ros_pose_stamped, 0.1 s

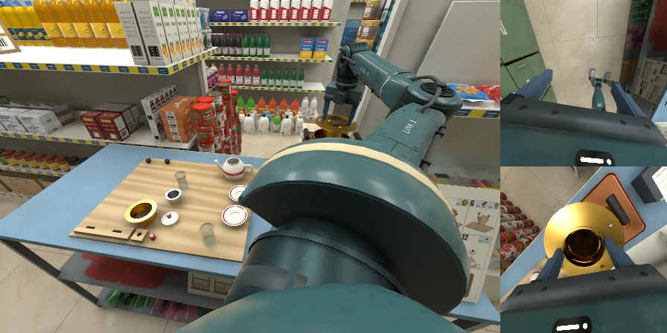R 83 -805 1097, -2 -13 -99, -98 18 0, 77. L 452 369 1133, 0 0 -100, 0 -100 0, 110. Base. Head -63 38. Camera 69 -77 1386, 36 -70 -62, -89 -46 0
right_pose: {position: {x: 0.0833, y: -0.8054, z: 1.0966}, orientation: {x: 0.638, y: -0.767, z: 0.043, w: 0.052}}
right_gripper: {position: 0.0770}
left_pose: {position: {x: 0.4522, y: 0.3691, z: 1.1333}, orientation: {x: -1.000, y: 0.000, z: 0.000, w: 0.000}}
left_gripper: {position: 0.1100}
base: {forward: 0.0000, left: 0.0000, turn_left: 0.000}
head: {pan: -1.098, tilt: 0.663}

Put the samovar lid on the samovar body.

right_pose: {position: {x: 0.0833, y: -0.8054, z: 1.0937}, orientation: {x: 0.638, y: -0.767, z: 0.042, w: 0.056}}
right_gripper: {position: 0.0683}
left_pose: {position: {x: 0.4523, y: 0.3696, z: 1.1331}, orientation: {x: -1.000, y: 0.000, z: 0.000, w: 0.000}}
base: {forward: 0.0001, left: 0.0000, turn_left: 0.000}
head: {pan: -1.096, tilt: 0.663}
